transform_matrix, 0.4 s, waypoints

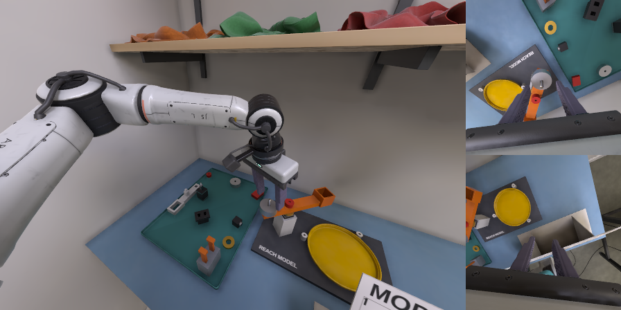R 334 -299 324, 0 0 -100, -65 -76 1, 40. L 482 28 191, 21 -14 -97, 56 83 0, 60. Base. Camera 154 29 530, 80 27 -54, 32 -95 0
right matrix: 0.763 -0.646 -0.004 0.334 -0.646 -0.763 -0.004 -0.299 0.000 0.006 -1.000 0.324; gripper: 0.040
left matrix: -0.799 0.565 0.207 0.482 0.548 0.825 -0.139 0.028 -0.249 0.003 -0.968 0.191; gripper: 0.060
base: 0.000 0.000 0.000

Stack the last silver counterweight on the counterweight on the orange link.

right matrix: 0.763 -0.646 -0.004 0.334 -0.646 -0.763 -0.004 -0.299 0.000 0.006 -1.000 0.323
left matrix: -0.842 0.494 0.216 0.541 0.480 0.869 -0.120 0.039 -0.248 0.002 -0.969 0.192; gripper: 0.066
